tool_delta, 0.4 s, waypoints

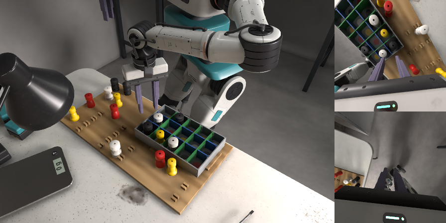R -264 459 1111, 0 100 0, 46 0 89, 24. L -69 569 631, 0 100 0, -94 0 -35, 40. Base. Camera 669, -1 68 73, 100 1 0

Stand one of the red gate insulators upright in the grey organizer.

R500500500 L418599505500500500497 B500500500
